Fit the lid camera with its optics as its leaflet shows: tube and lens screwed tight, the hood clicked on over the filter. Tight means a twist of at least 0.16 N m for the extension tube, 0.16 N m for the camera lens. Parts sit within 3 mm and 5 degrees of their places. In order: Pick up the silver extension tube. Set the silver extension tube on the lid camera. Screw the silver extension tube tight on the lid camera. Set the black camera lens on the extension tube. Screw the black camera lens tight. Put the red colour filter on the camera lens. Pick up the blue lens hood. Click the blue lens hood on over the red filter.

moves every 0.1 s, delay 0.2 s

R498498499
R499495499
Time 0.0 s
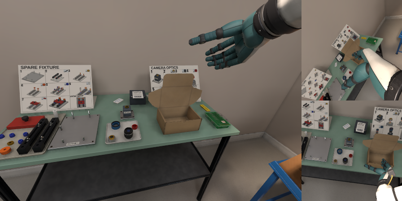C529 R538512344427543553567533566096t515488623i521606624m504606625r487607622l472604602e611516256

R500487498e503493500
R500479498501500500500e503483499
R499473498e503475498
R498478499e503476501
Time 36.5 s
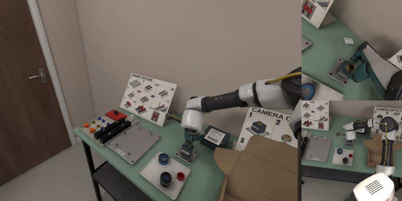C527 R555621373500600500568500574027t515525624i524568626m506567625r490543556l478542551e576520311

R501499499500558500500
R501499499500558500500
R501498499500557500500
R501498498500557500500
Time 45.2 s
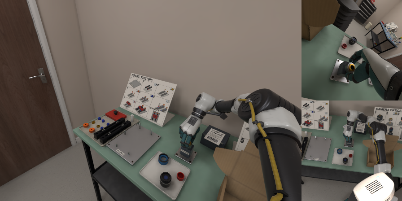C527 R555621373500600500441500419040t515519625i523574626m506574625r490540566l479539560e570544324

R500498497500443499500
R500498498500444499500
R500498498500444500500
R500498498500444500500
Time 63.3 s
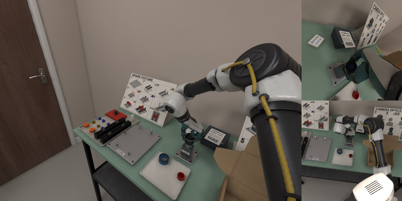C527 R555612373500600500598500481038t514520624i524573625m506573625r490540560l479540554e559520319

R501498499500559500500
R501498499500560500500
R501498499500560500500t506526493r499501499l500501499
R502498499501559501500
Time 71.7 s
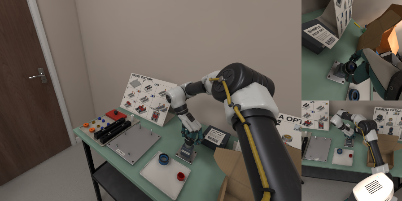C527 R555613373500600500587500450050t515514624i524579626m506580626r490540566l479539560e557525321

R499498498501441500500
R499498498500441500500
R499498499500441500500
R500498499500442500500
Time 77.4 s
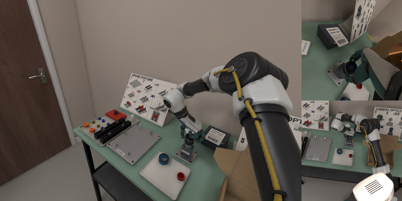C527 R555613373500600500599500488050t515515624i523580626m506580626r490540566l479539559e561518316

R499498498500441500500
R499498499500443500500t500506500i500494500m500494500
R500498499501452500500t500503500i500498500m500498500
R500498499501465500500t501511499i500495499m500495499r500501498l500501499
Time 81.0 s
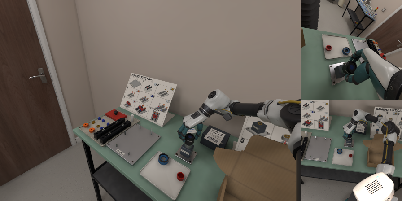C527 R554613373500600500402500482051t515514624i524580625m506580625r490541562l478540555e595542308

R499498498500498500500r500500502
R500498498500492500500l500500501
R500498498500482499500
R500498499500468499500
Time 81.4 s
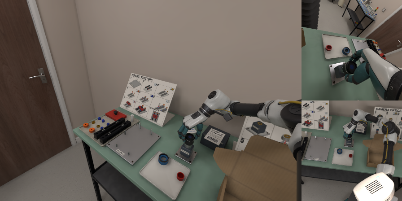C527 R554613373500600500402500480049t515515624i524579625m506579625r490541565l478539559e593541309

R499498499500454500500
R498498499500445500500
R498498498500441500500
R499498498500440500500
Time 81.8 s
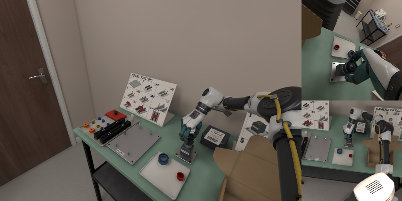C527 R555612373500600500422500437049t515515624i524579625m506579625r490541565l478539560e577540320

R500498497500441500500
R500498497500440499500
R500498497500440499500
R500497498500440499500
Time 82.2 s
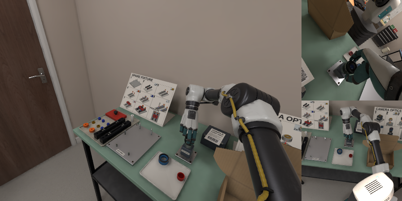C527 R554613373499600500493500400049t515515624i524579625m506579625r490541565l478539560e562539325

R500497499500441499500
R501497499500442499500
R501498499501442499500
R501497499501441500500
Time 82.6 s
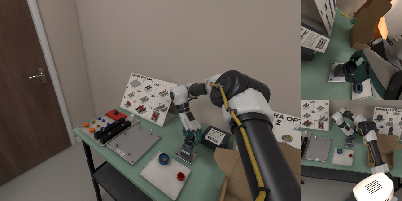C527 R555613373500600500568500427049t515515624i524579625m506579625r490541565l478539560e556528323

R500497499500440500500
R499497498500440500500
R499498498500442500500
R499498499501442500500
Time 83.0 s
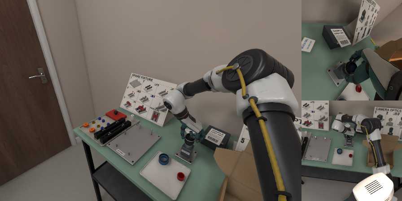C527 R555612373500600500600500500049t515515624i524579625m506579625r490541565l478539560e562517315

R500498499501441500500
R499498498501448500500t500510500i500490500m500490500
R500499498500459500500t500507500i500497500m500497500
R499499499500474500500t500503500i500496500m500497500
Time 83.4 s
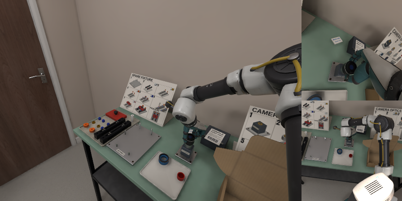C527 R555612373500600500569500572048t515515624i524578626m506579625r490541565l478539560e585520305

Rt500506499i499495499m500497499
R498499499501504499500t500516497i499490498m500491498r500500498l501500498
R499498499500517499500t501526493i499486497m500488496r500500497
R499498499500530500500t502526493i499486497m500488496r500500497l501501497
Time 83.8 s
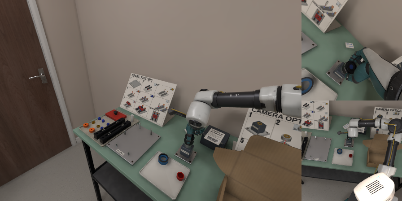C527 R554612373499600500544501590041t516519625i524575626m506574625r490541565l478539560e594527302

R499498499500543500500t503526493i498485497m500487496r500500497
R500498500500552500500r500500497l501500498
R500498500500556499500r500500497l500500498
R500498500500556500500l500500498
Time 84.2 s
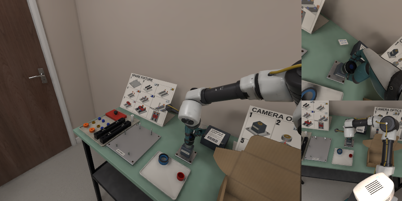C527 R555612373500600500579500561038t514520624i524574625m506573625r490541562l479540556e572516310

R500498499500555500500r500501497l500500498
R500498499500555500500
R500498499500555500500t505527493r500501498l500501498
R500498499500550500500
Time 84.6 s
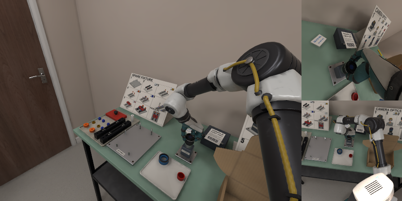C527 R555612373500600500599500489038t513520624i524573625m506573625r490541558l479540553e558520319

R500498498500539500500
R500498498500525500500t511526493i498487497r499501499l500501499
R500498497500512501500
Rt515526493m498486495
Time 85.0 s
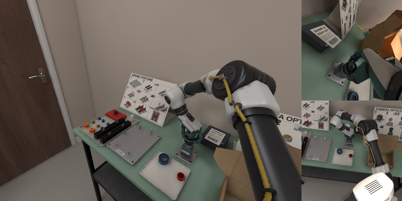C527 R555612373501600500575499434038t509520624i525572625m507574625r490542557l478541552e555528323

hold
Rt516527493
Rt512520496i497490498m499490497
R500497499t504507499i499497499m501497499
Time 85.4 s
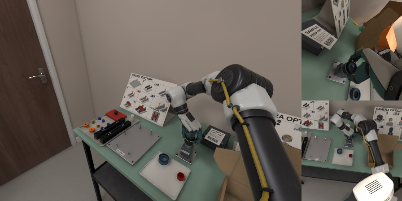C527 R555613373500600500571500430037t509520624i526572625m506573625r489543556l478542551e556529323

Rt499499500i500501500m501502500
R500496499t499497500i500503500m501504500
R500494499t500495500i500504500m500505500
R500486498t504494500i499507500m500507500r500500502l501498502
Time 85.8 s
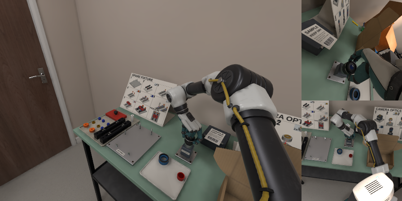C527 R555612373500600500571500430042t508518624i526574625m507576625r489543556l478542551e556529323

R499477497501501500500t505496500i498505500m500503500r500498506l501498503
R496465493503505500500t504499500i498502500r500499505l501498506
R493460487505510500500t503501500
R490465481507514501500r500500502l500500503
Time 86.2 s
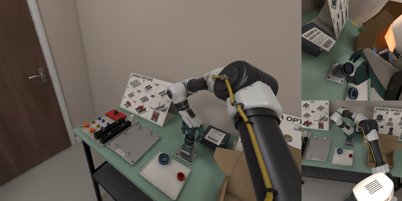C527 R554605372500600501569501428053t513513624i524580625m507581625r490541561l479539555e558525321

R488476477509517501500t501505500i500495500m500495500r500499504l500500503
R487487477509518502500
R488493478508519502500t501505500i500496500m500495500
R489500479506520503500t501505500i500497500m500498500l501500500
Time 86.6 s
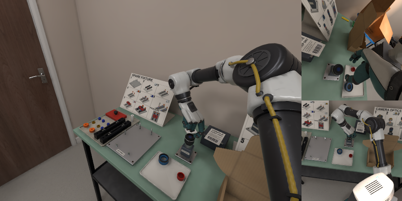C527 R550594366500599513552511415045t515517624i524576625m507577625r490540565l478539559e564516314

R490505479505520503500t500501500i500499500
R491511481503520503500t500506499i500496499m500497499r500500499l500500499
R492514481502520504500t500499500i500501500m500500501r500500501l500501500
R493518482500520504500i500501500r500500501l500500501
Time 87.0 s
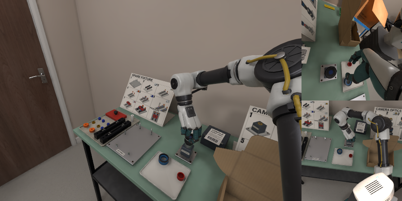C527 R546597358501598520526519405038t515521624i524573625m507574625r490540565l479539559e572516310

R494520482498520504500m500501501l501500500
R494521483496519503500
R494522484495519503500
R494524483494519503500
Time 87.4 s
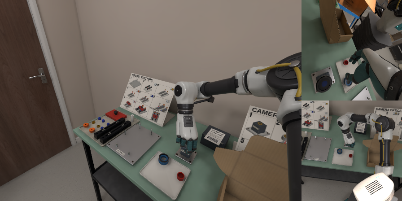C527 R543605352502598518499518402040t515520624i524574625m507574626r490540566l479539560e579521310

R495524484493519503500
R496524483492519503500
R496523485492518503500
R497519487493514502500
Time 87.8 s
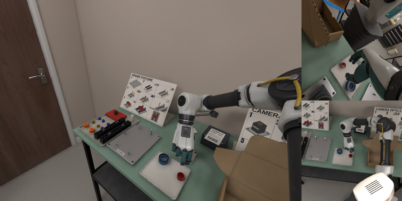C527 R541615345502600508472508404040t515520624i524574625m507574626r490540566l479539559e584529311

R497513490495511501500
R498506494497506501500
hold
hold
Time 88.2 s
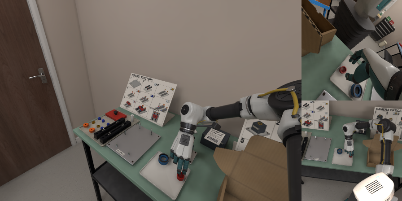C527 R540622341500600500457500410040t515520624i524574625m507574626r490540566l479539559e587534312

hold
R499508499
R499518499
R499527499
R500528499
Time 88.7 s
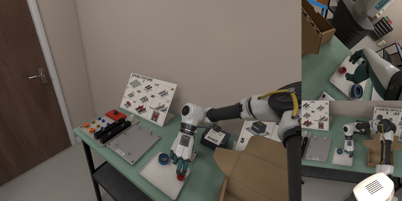C527 R540624341500600499457499410040t515520624i524574625m507574626r490540566l479539559e586535313

R500523499
R500516499
R500507499
R500502498
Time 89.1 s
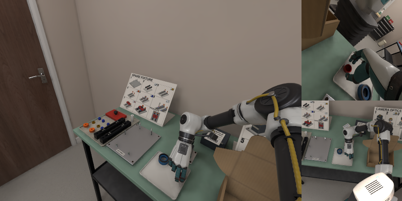C527 R540634341500600499457499410040t515520624i524574625m507574626r490540566l479539559e582538317

hold
hold
Rt500511500i500489500m500488499
Rt500505500i500498500m500496499r500500499
Ri500497500m500496499r501500500
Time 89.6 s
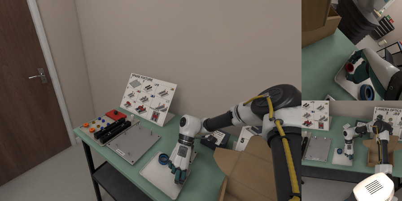C527 R540636341500600499457499410039t515520624i524574625m507574626r490540566l479539559e582539317

Rt500502500i500498500m500498500
Rt501510498i499493499m499493499r500500498l500500499
Rt502518495i499490498m499490497r499500497l500500497
R499495499t502520494i499490497m499490496
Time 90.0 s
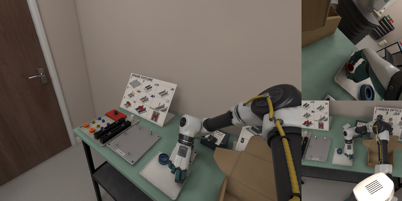C527 R540636341500600499457499410028t515525624i524568625m507567625r491540566l479539559e582539317

R499489499t501521494i499489497m500490496r500500497l501500497
R499481498t501520494r500500497
R500475498i498489497l501501498
R500476498r500500497l500500498
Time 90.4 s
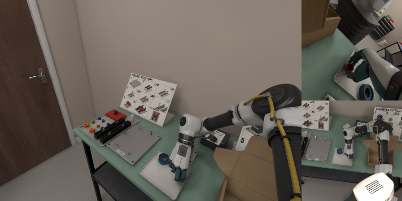C527 R540634341500600500457500410024t515527624i524567625m506566625r490540562l479539556e583537316

hold
R500495499r500501497l500500498
hold
hold
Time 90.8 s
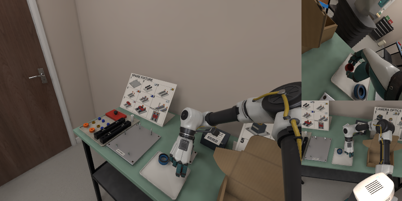C527 R540627341500600500457500410024t515527624i524567625m506566625r490540559l479539553e585536314

R500489503r500501499l500501499
R502477508
R504463516
R506454521500499500500t501520494r499501499l500501499
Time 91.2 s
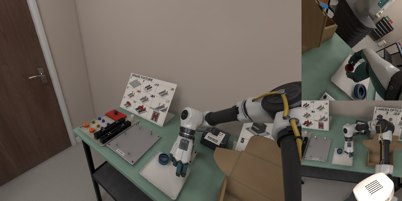C527 R540625342500600499457499410024t515527624i524567625m506566625r490541557l478540552e585535313

R507450524
R508449525
R510452528
R514458531
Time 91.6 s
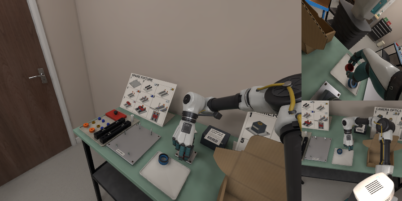C527 R543607351500600499458499409024t515527624i524567625m506566625r490542556l478541551e582528312

R519471536
R522484539
R519496532
R514502522501501499500
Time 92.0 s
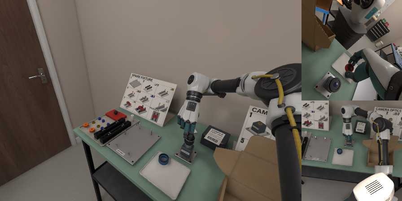C527 R549593365499600499458499409024t515527624i524566625m506566625r490542556l478542551e573529318

R508503510
R503500502501500499500
hold
hold
